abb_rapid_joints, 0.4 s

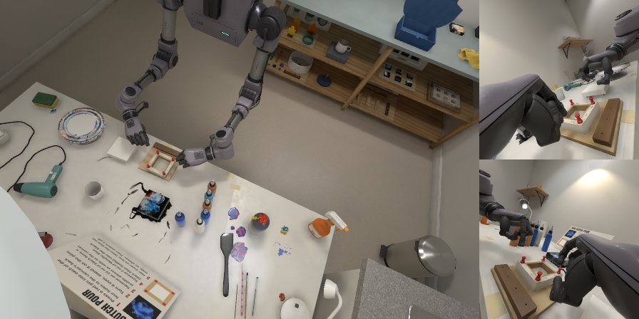R joints 7 2 93 66 -57 -48, 534 -89 827, 23 60 -77, 69 46 57, 11, tips 15 28 108, 23 65 109, 5 43 74, -11 40 66, -27 38 59. L joints 7 1 93 68 -58 -55, 533 75 829, 27 -59 -76, -61 50 -61, 0, tips 21 -44 80, 20 -47 124, 5 -44 74, -11 -40 66, -27 -38 60. Torso joints 462. Base. Camera 978 414 1914, -47 -7 -88, -41 90 14
T_ROB_R: MoveAbsJ [6.5,2.2,93.2,66.2,-56.8,-48.5], vmax, fine, tool0;
T_ROB_R: g_MoveTo 11.2;
T_ROB_R: Set_thumb [15.4,27.9,108.3];
T_ROB_R: Set_index [22.5,64.7,109.4];
T_ROB_R: Set_middle [5.0,43.5,73.7];
T_ROB_R: Set_ring [-11.3,40.2,65.7];
T_ROB_R: Set_little [-27.1,37.8,59.5];
T_ROB_L: MoveAbsJ [6.6,0.8,92.8,67.7,-57.7,-55.5], vmax, fine, tool0;
T_ROB_L: g_MoveTo 0.0;
T_ROB_L: Set_thumb [21.0,-44.1,80.2];
T_ROB_L: Set_index [20.4,-46.9,124.3];
T_ROB_L: Set_middle [5.0,-43.7,74.1];
T_ROB_L: Set_ring [-11.3,-39.7,66.1];
T_ROB_L: Set_little [-27.1,-37.7,59.6];
Set_torso [461.8];
Set_base [0.0,0.0,0.0];

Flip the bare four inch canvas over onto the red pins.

T_ROB_R: MoveAbsJ [6.0,3.3,92.8,70.5,-55.4,-54.0], vmax, fine, tool0;
T_ROB_R: g_MoveTo 11.0;
T_ROB_R: Set_thumb [15.0,27.8,108.5];
T_ROB_R: Set_index [22.7,64.7,109.4];
T_ROB_R: Set_middle [5.0,43.6,73.4];
T_ROB_R: Set_ring [-11.6,40.7,65.0];
T_ROB_R: Set_little [-27.3,37.8,59.6];
T_ROB_L: MoveAbsJ [4.7,1.5,94.2,68.3,-53.5,-53.4], vmax, fine, tool0;
T_ROB_L: Set_thumb [21.0,-44.2,80.0];
T_ROB_L: Set_index [20.1,-46.2,124.7];
T_ROB_L: Set_middle [5.0,-43.7,74.0];
T_ROB_L: Set_ring [-11.2,-39.7,66.1];
T_ROB_L: Set_little [-26.8,-37.7,59.8];
Set_base [0.0,0.1,0.0];
